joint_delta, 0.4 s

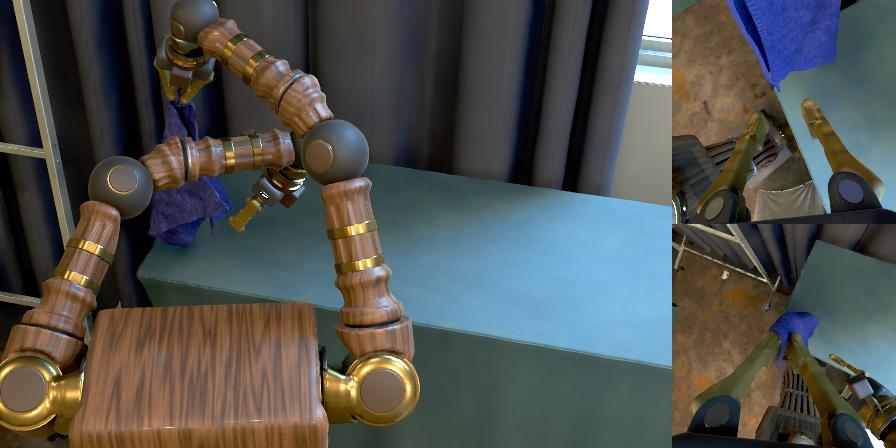R joints 147 -5 59 50 142 78 56, 522 51 1123, 45 21 -87, -10 -95 -28, 2. L joints 124 -15 76 65 -76 -111 133, 451 -50 925, 27 51 -82, 88 -47 0, 44. Torso joints 174. Camera -972 -125 2041, 78 -4 -63, -5 -100 0

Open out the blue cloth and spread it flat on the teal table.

R500500500500500500501498 L501509498510498504499500
